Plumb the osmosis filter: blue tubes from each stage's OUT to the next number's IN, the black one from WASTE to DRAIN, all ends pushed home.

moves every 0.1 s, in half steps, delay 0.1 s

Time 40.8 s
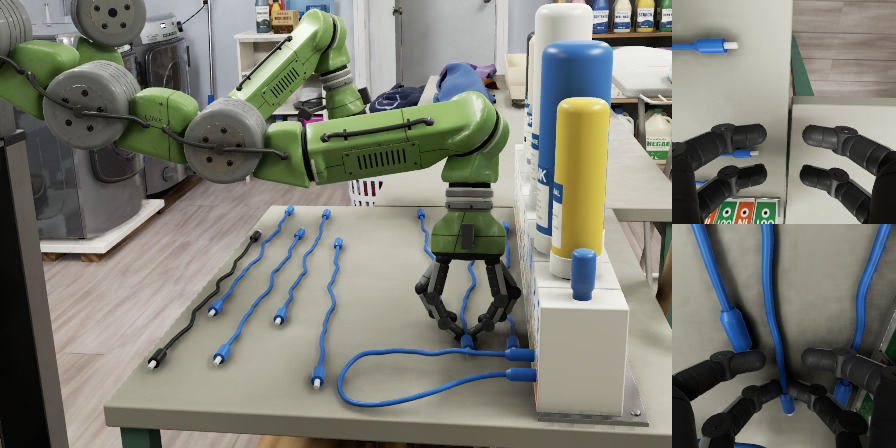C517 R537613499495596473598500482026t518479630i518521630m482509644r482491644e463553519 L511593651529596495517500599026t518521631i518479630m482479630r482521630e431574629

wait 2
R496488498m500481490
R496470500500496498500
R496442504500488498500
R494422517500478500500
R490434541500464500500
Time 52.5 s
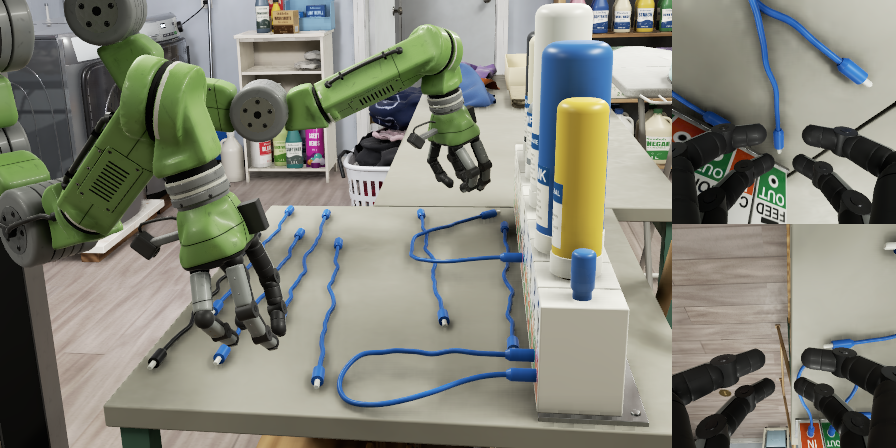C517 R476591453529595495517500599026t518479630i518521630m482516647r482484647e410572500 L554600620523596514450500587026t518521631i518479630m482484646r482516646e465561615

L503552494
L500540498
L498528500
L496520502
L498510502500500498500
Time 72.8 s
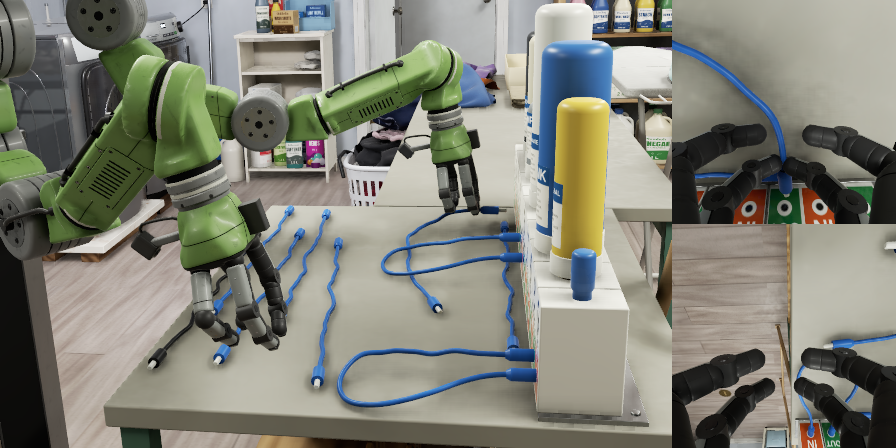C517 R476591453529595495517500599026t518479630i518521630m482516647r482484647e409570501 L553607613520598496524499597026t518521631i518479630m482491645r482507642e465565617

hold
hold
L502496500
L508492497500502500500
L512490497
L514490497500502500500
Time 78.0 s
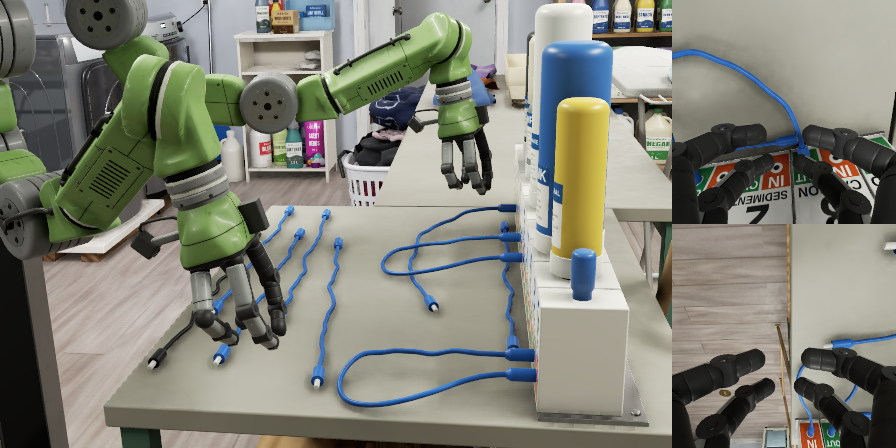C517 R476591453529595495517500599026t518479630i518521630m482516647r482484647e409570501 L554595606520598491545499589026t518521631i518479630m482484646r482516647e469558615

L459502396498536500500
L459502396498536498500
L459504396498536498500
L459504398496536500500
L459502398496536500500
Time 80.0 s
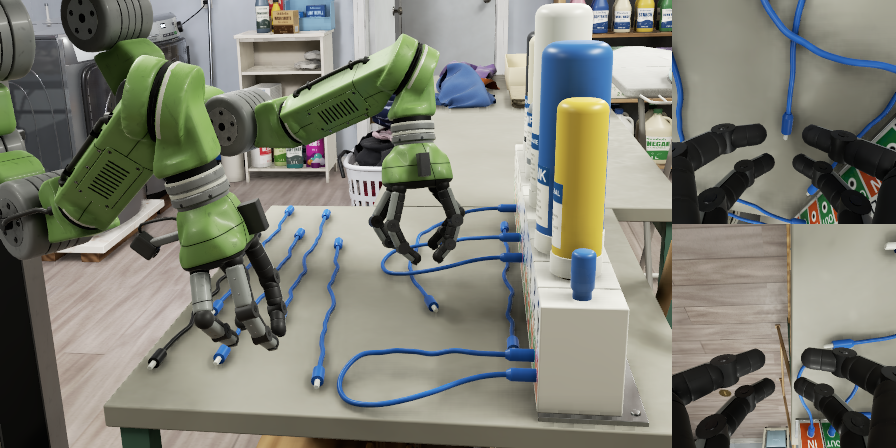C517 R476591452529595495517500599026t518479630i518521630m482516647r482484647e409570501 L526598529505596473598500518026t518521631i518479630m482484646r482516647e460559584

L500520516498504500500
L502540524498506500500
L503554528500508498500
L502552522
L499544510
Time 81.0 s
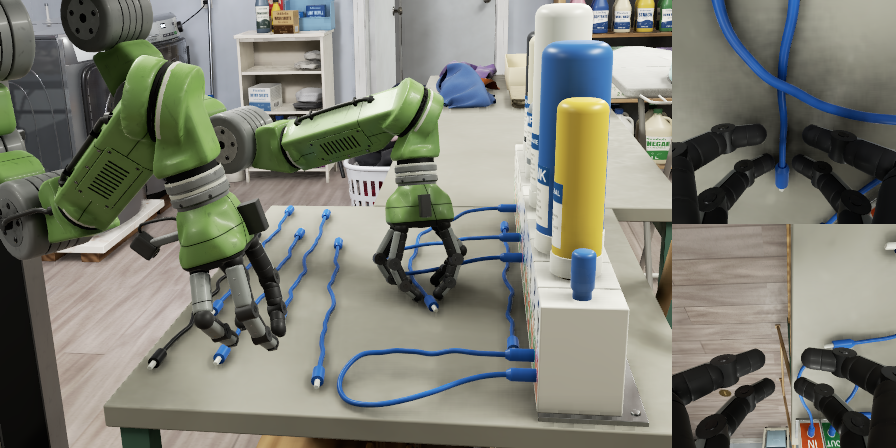C517 R476591452529595495517500599026t518479630i518521630m482516647r482484647e409570501 L527613534504596473599500513026t518521631i518479630m482484646r482516646e458567588

L498504502m500499501
Lm500509500r500491500
Lm500521490r500479490
Lr500481491
Lm500515491r500486492
Lm500516492r500485492
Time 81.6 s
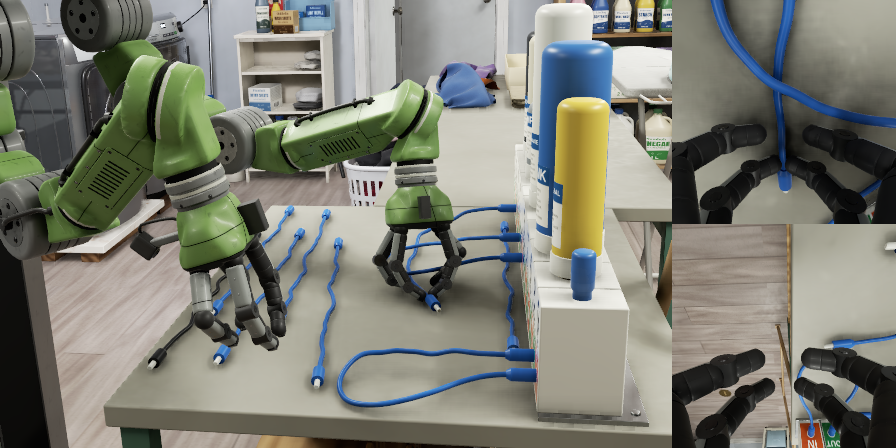C517 R476591452529595495517500599026t518479630i518521630m482516647r482484647e409570501 L527614534503596473599500513026t518521631i518479630m482491644r482509644e458567588

Lm500517492r500484492
Lm500517491r500483491
hold
Lm500518491
L498498502
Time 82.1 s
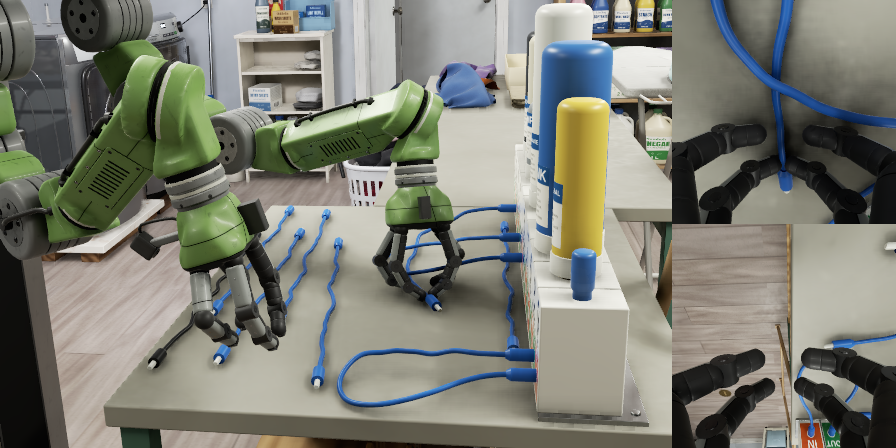C517 R476591452529595495517500599026t518479630i518521630m482516647r482484647e409570501 L527614534504596473599500513026t518521631i518479630m482491644r482509644e458567588

hold
hold
L498484502
L498466502500498500500
L499436506500492500500
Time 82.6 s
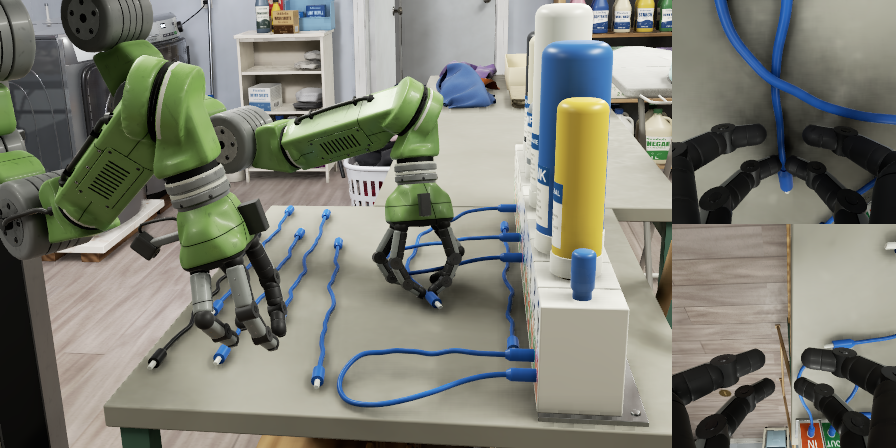C517 R476591452529595495517500599026t518479630i518521630m482516647r482484647e409570501 L527612534504596473599500514026t518521631i518479630m482491644r482509644e458567588

L499414514500486500500
L504410542500472500500
L511426569500456500500
L517456589500446500500
L520488596500444502500
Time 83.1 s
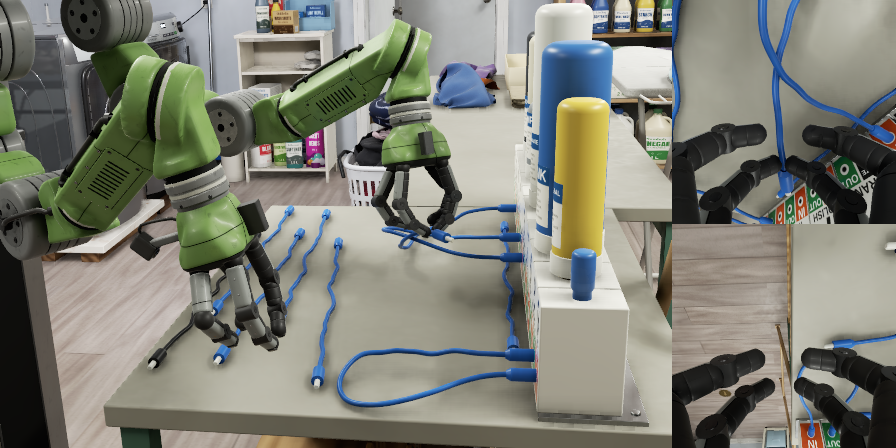C517 R476591452529595495517500599026t518479630i518521630m482516647r482484647e409570501 L529592544511596475592499539026t518521631i518479630m482491644r482509644e458561591

L520506600500442502500
L522510600500442500500
L522510596500442500500
L524512594500442500500
L527520586502444500500
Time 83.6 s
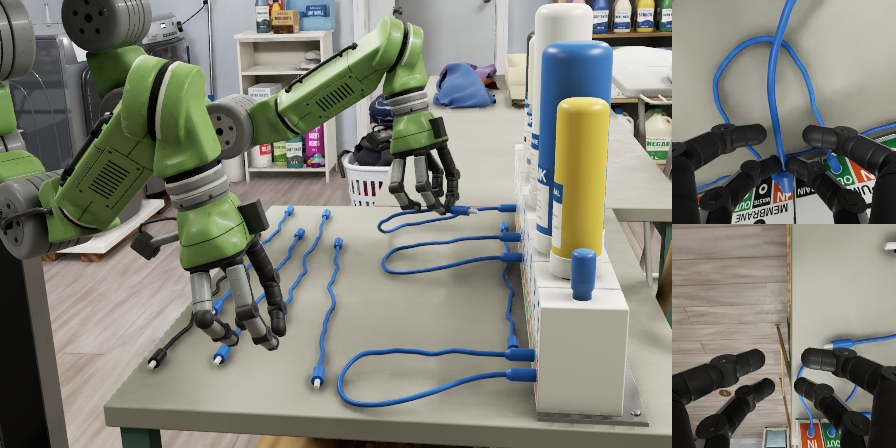C517 R476591452529595495517500599026t518479630i518521630m482516647r482484647e409570501 L535594571522596483558501581026t518521631i518479630m482491644r482509644e454564602

L531530571502448500500
L535548543502462500500
L533556513500476500500
L530542497500486498500
L525522493
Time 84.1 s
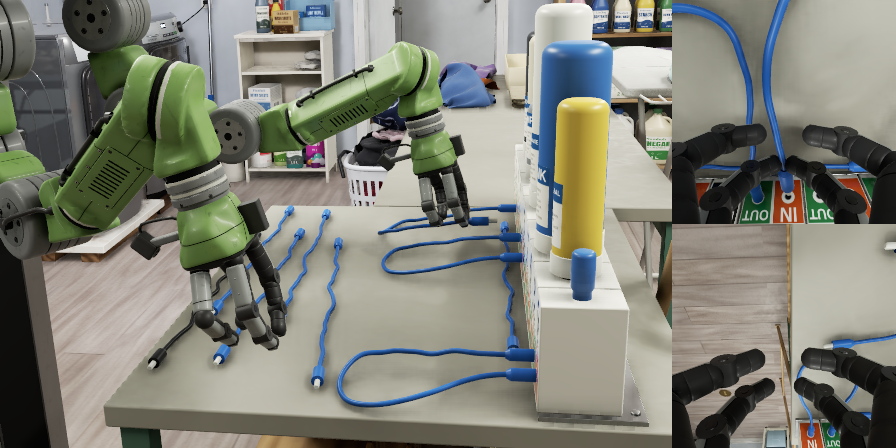C517 R476591452529595495517500599026t518479630i518521630m482516647r482484647e409570501 L544605583526596493525501597026t518521631i518479630m482491644r482509644e456567606

L514508495
L502500498500500500500
hold
hold
L498500502
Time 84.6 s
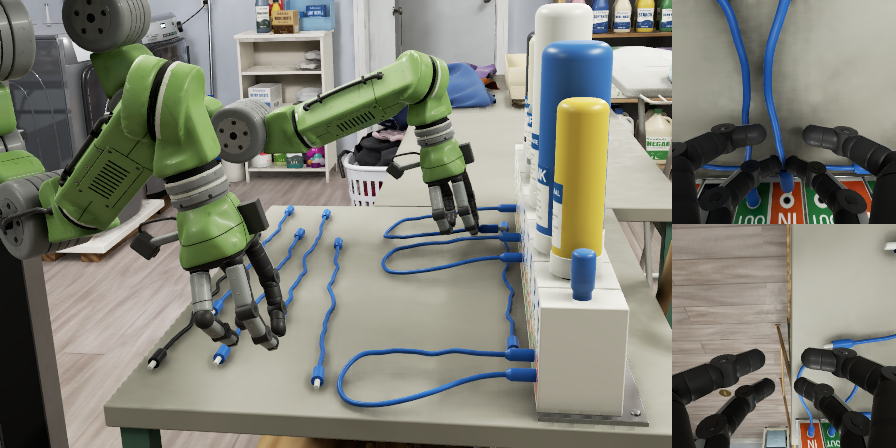C517 R476591452529595495517500599026t518479630i518521630m482516647r482484647e409570501 L547607582526596493524500597026t518521631i518479630m482491644r482509644e458567605

hold
hold
hold
L502496502500502500500
L508494501500506502500
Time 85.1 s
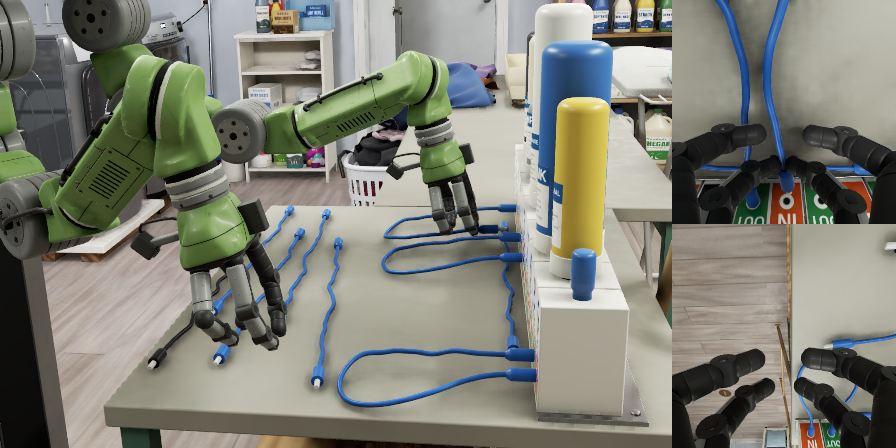C517 R476591452529595495517500599026t518479630i518521630m482516647r482484647e409570501 L547607582526596493524500597026t518521631i518479630m482491644r482509644e458567605

L512494501500508502500
L512494501500510502500
L510498501
L508500501
L508502499
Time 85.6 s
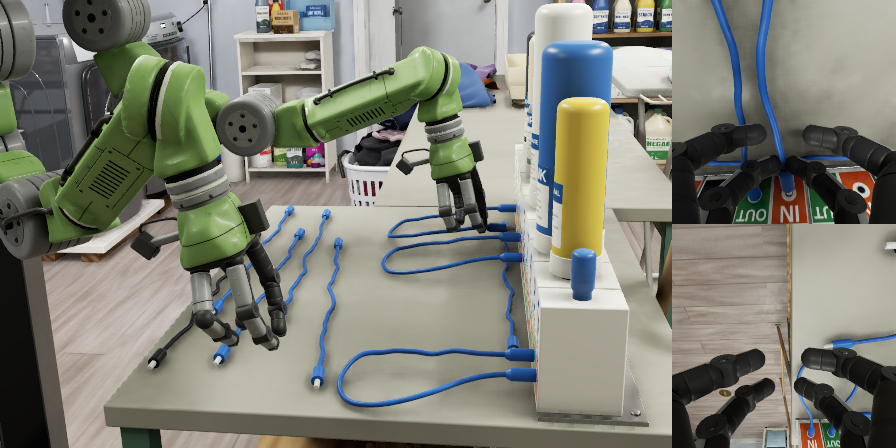C517 R476591452529595495517500599026t518479630i518521630m482516647r482484647e409570501 L551606582524597492530500595026t518521631i518479630m482491644r482509644e462564605

L508500499
L508502499
L510500499
hold
hold
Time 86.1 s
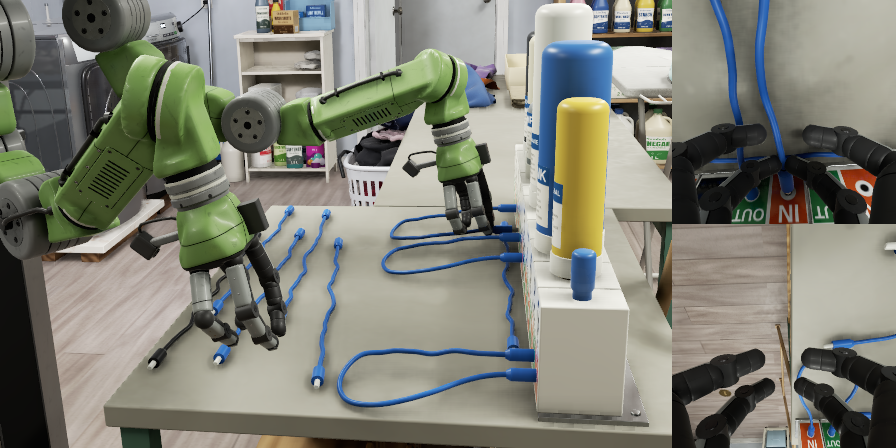C517 R476591452529595495517500599026t518479630i518521630m482516647r482484647e409570501 L553607582524597492530500595026t518521631i518479630m482491644r482509644e464563604

Lr500482491
hold
L502496500
L510496499r500482490
L518496498
L524496496
L528494495
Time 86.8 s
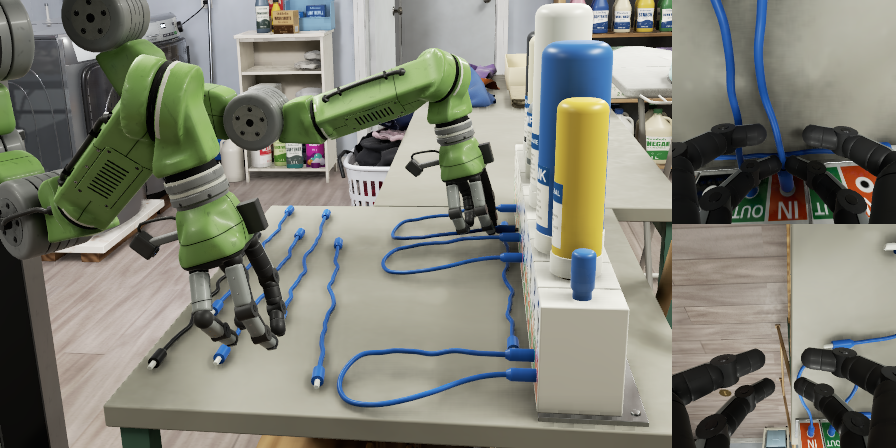C517 R476591452529595495517500599026t518479630i518521630m482516647r482484647e409570501 L555607582524597492530500595026t518521631i518479630m482491644r482509644e466561604

L532492495
L528496495
L528494495m500519491
L526494495
L518496496
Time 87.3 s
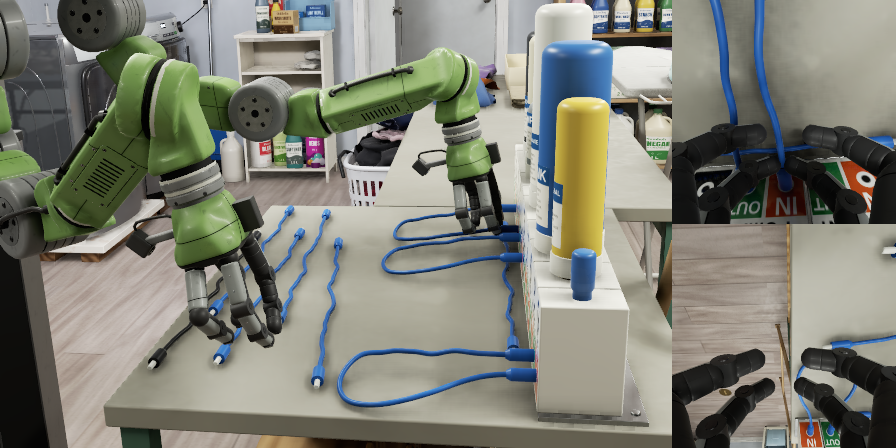C517 R475590453530595495517500599026t518479630i518521630m482516647r482484647e409570501 L557607582523597493531500595026t518521631i518479630m482490643r482508643e469558603

L508496497
L502498498
L496498498
L496498498
hold
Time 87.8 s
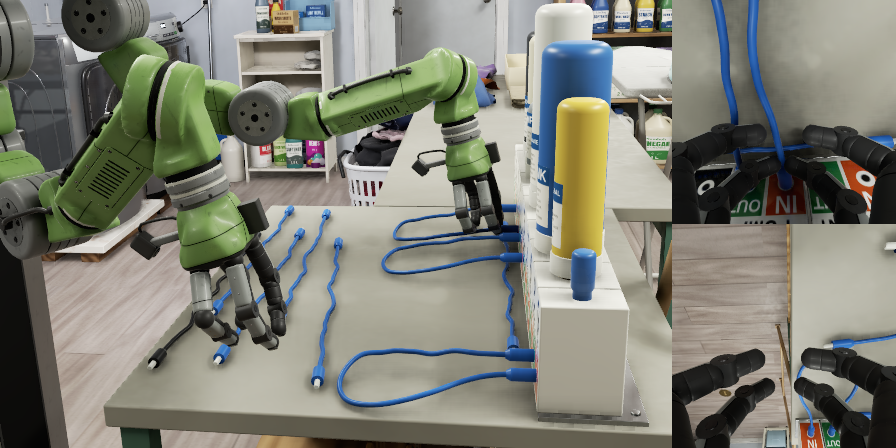C517 R476591452529595495517500599026t518479630i518521630m482516647r482484647e409570501 L557607581524597492530500595026t518521631i518479630m482490643r482508643e468560604

hold
Lm500499498r500502498
Lm500487498r500514498
Lm500488497r500512497
Lm500487499r500514498
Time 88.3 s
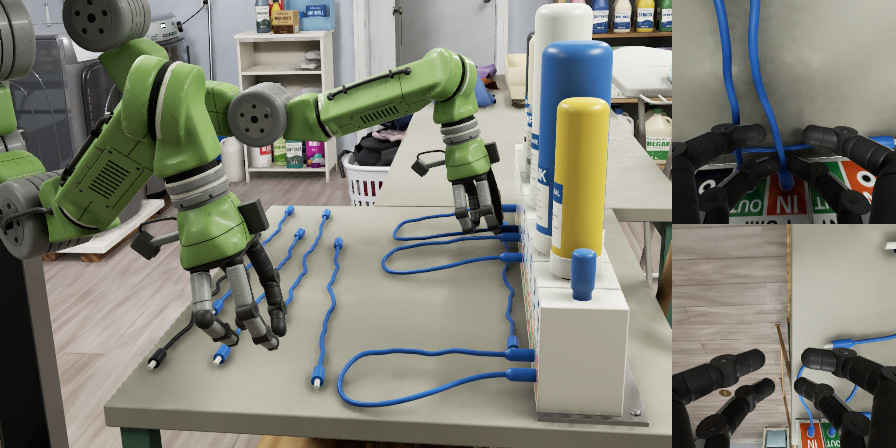C517 R476591452529595495517500599026t518479630i518521630m482516647r482484647e409570501 L557607581525597492530500595026t518521631i518479630m482488642r482512642e467560604

Lm500498503r500503503
Lm500503504r500496504
Lm500506504r500492504
Lm500504503r500495503
hold
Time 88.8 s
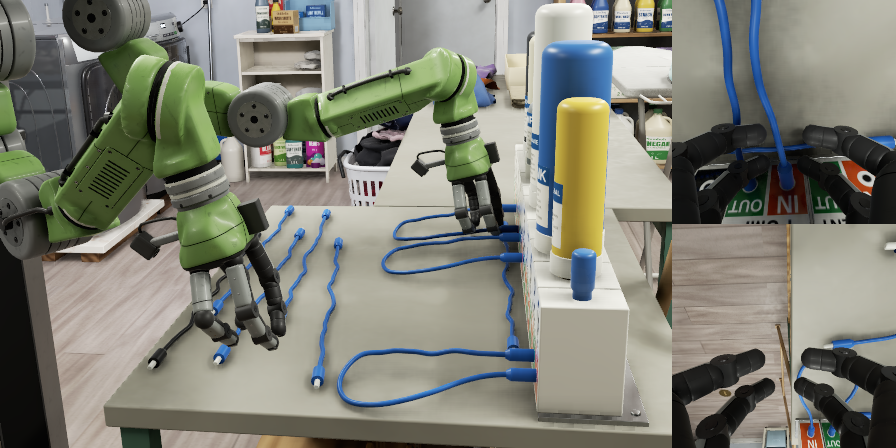C517 R476591452529595495517500599026t518479630i518521630m482516647r482484647e409570501 L557606581525597492530500595026t518521631i518479630m482481645r482519644e467560604

Lm500501501
Lm500501500
hold
R498496502 L498496502
R498488502e502490500 L498488502e502488500
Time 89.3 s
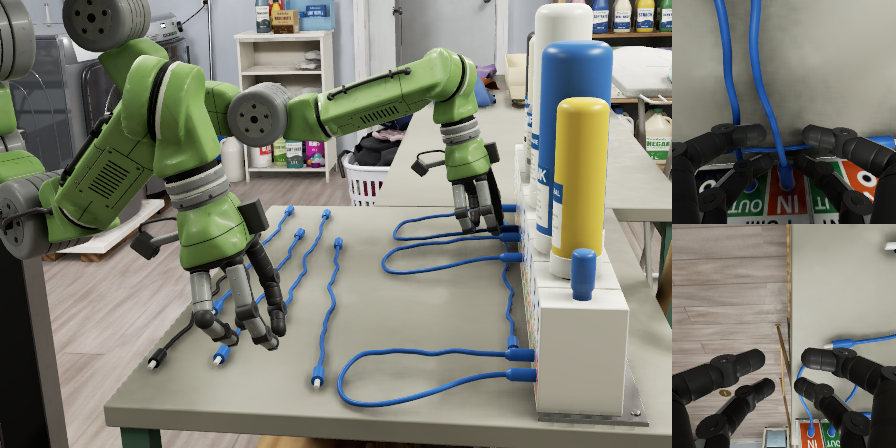C517 R476591452529595495517500599026t518479630i518521630m482516647r482484647e409570501 L557607581525597492530500595026t518521631i518479630m482483647r482517646e467560604

R498474502e502476500 L498474502e502474498
R498458500e502462498 L498458500e504460498
R496448500e504454498 L496448500e504454498
R498446502e504450498 L496446502e504452498
R498452502e502452500 L498452502e504452500
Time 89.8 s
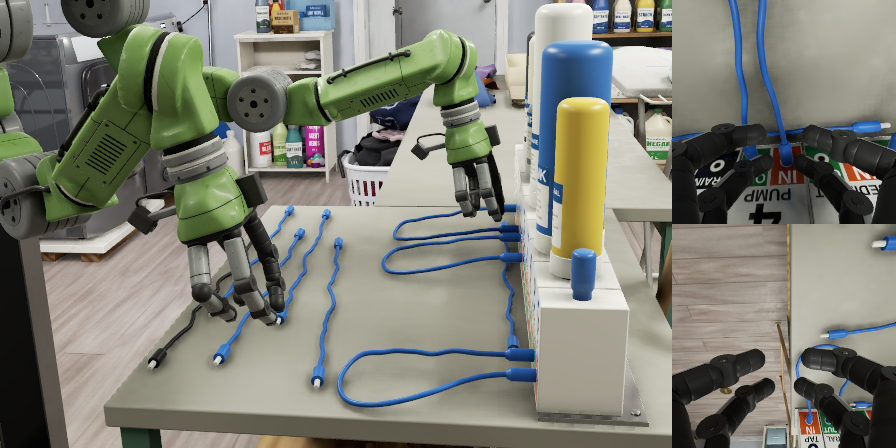C517 R476583452529595495517500599026t518479630i518521630m482516647r482484647e409563501 L557598581525597492530500595026t518521631i518479630m482483647r482517646e467553603

R498458502e502458500 L498458502e504454500
R498468502e500466500 L498468500e502460500
L498484500
R498496502
hold
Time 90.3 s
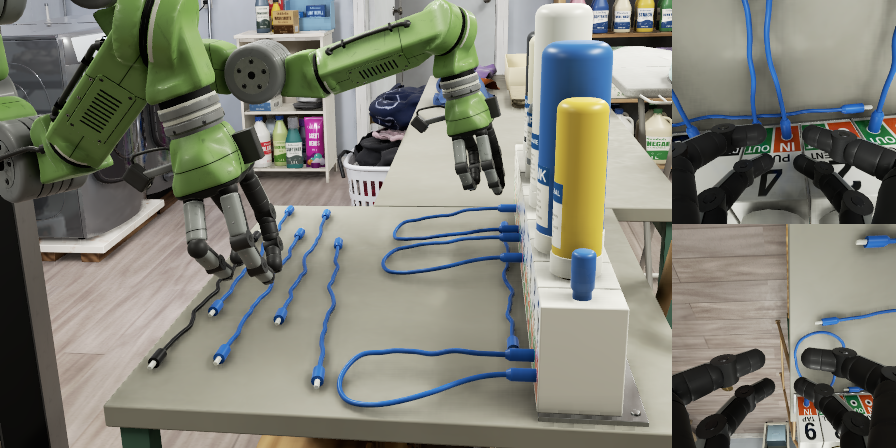C517 R476573453529595495517500599026t518479630i518521630m482516647r482484647e409553501 L557589581525597492530500595026t518521631i518479630m482483647r482517646e467542603

hold
hold
L488498501500494500500
L476500500500484500500
L460504498500470500500
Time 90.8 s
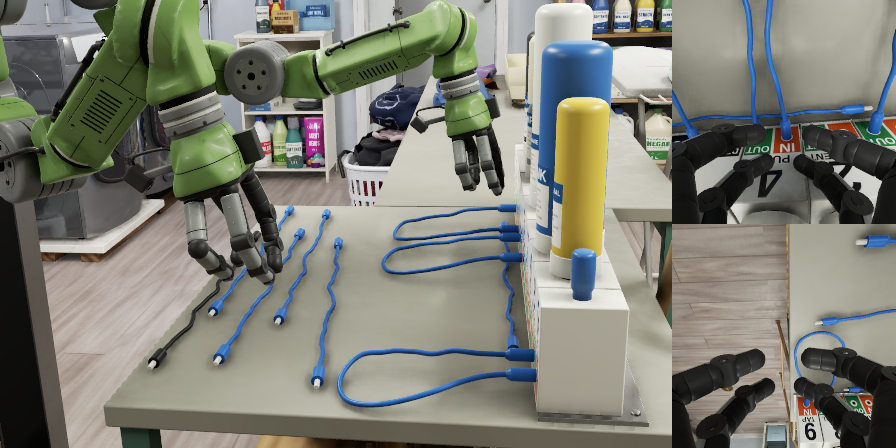C517 R476573453529595495517500599026t518479630i518521630m482516647r482484647e409553501 L556589581525597492528500596026t518521631i518479630m482483647r482517646e467543603

L445506496500458500500
L433508493500448500500
R498498500 L427508493500442500500
L427508493500442500500
L429508493502442500500
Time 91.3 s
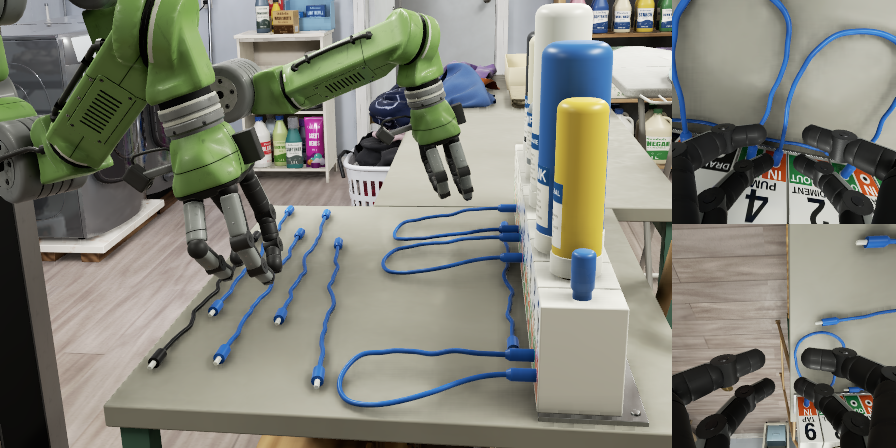C517 R476573452529595495517500599026t518479630i518521630m482516647r482484647e409553501 L541591580526596503488500599026t518521631i518479630m482483647r482517646e454550602

L431510493500440502500
L431510493500440502500
L431510495500440502500
L431510495500440500500
L433510497500440500500
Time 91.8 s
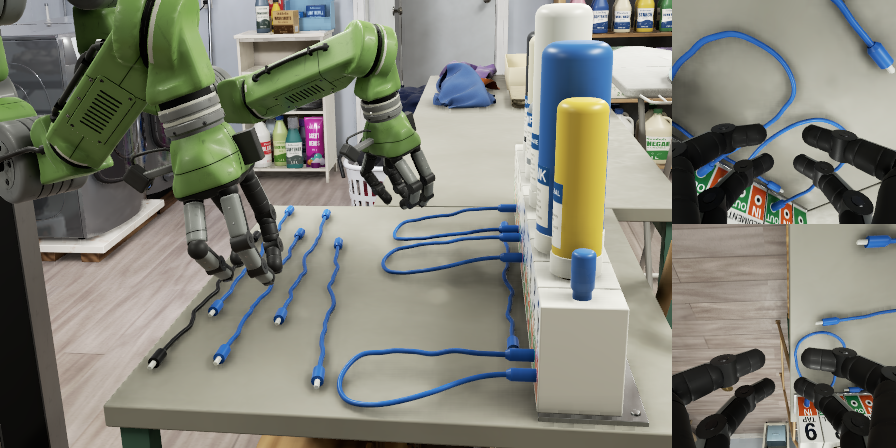C517 R476573452529595495517500599026t518479630i518521630m482516647r482484647e409553501 L522593578521596517438500578026t518521631i518479630m482483647r482517646e442552600

L435508497500442502500
L436508499500442502500
L436510501502442502500
L440510502502444502500
L448508501500450502500e486486503
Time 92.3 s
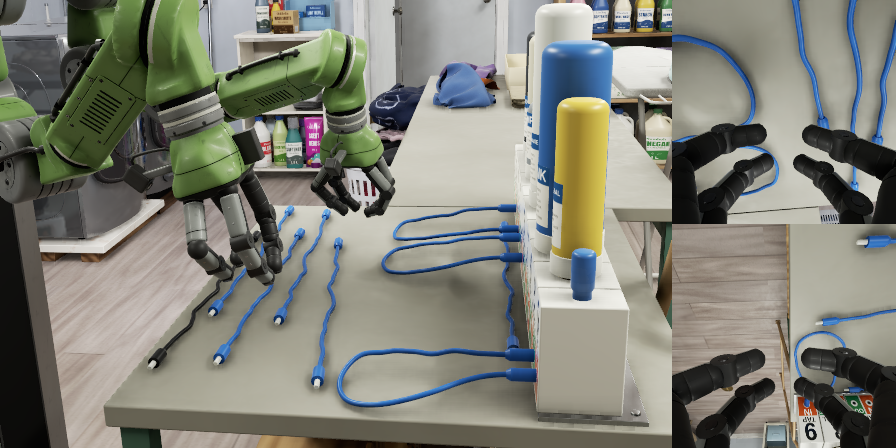C517 R476573452529595495517500599026t518479630i518521630m482516647r482484647e409553501 L505596577510596526406500534026t518521631i518479630m482483647r482517646e433548600

L462504502498464502500
L476502502500478500500
L488502501500490500500
L496500500
hold
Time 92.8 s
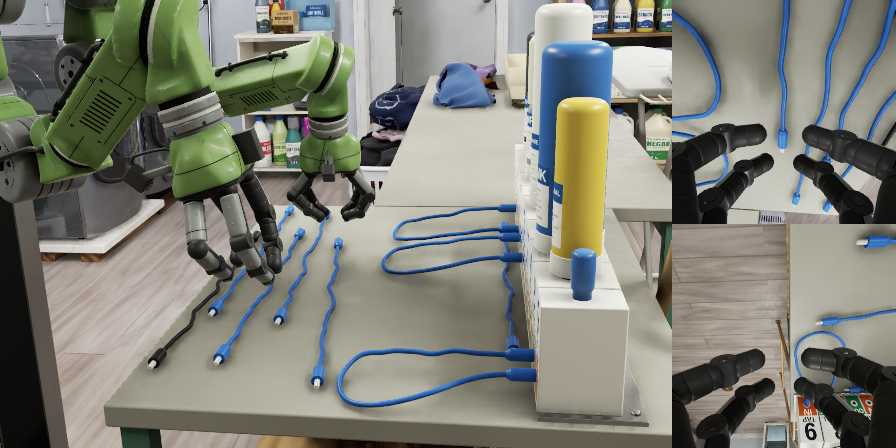C517 R476573452529595495517500599026t518479630i518521630m482516647r482484647e409553501 L496597577502596528400500506026t518521631i518479630m482483647r482517646e430546601

hold
hold
hold
L500510504500498500500
L501522506
L501542506500498500500
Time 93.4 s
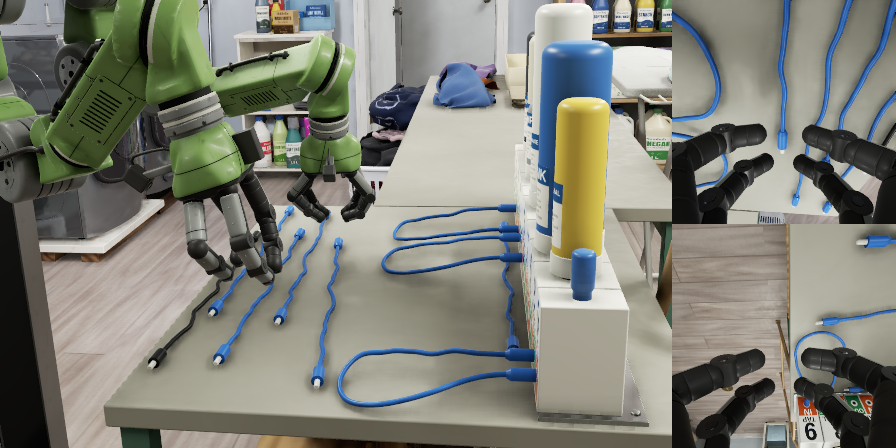C517 R476573452529595495517500599026t518479630i518521630m482516647r482484647e409553501 L496598577501596528400500505026t518521631i518479630m482483647r482517646e430546601

L503556506500498500500
L503554506
L500542504
L498530502
L498518500
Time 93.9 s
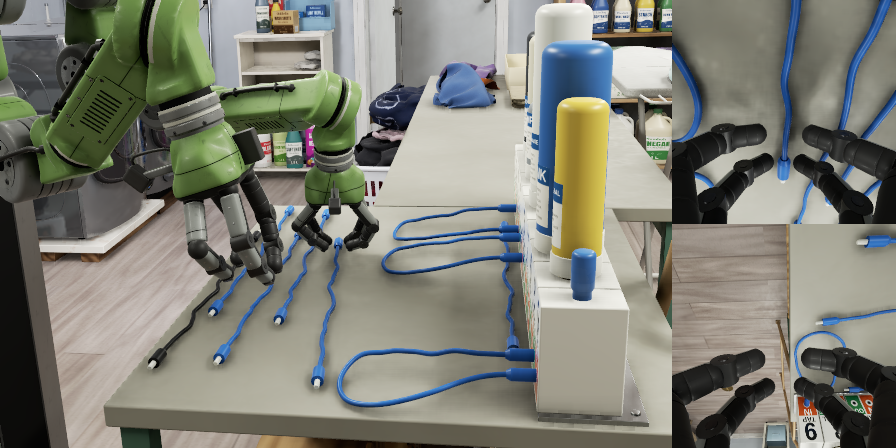C517 R476573452529595495517500599026t518479630i518521630m482516647r482484647e409553501 L497611578500596528400499504026t518521631i518479630m482483647r482517646e431552601

L498508500
hold
Lm500500501r500499501
hold
L496502502m500499502
L497498508r500498501
